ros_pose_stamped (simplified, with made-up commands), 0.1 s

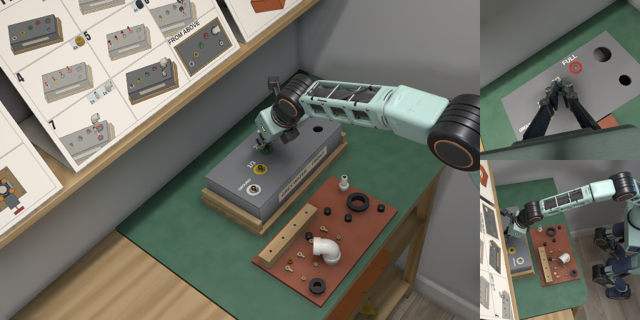R 707 244 925, 53 1 -85, 2 -100 0, 10. Base. Camera -160 704 1871, 64 -28 -71, -49 -87 -10
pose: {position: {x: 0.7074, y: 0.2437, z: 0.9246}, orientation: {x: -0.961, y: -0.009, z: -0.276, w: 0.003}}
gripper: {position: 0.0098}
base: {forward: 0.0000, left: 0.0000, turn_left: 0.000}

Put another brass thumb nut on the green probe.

pose: {position: {x: 0.7068, y: 0.2431, z: 0.9236}, orientation: {x: -0.950, y: 0.144, z: -0.273, w: -0.041}}
gripper: {position: 0.0001}
base: {forward: -0.0002, left: 0.0000, turn_left: 0.000}
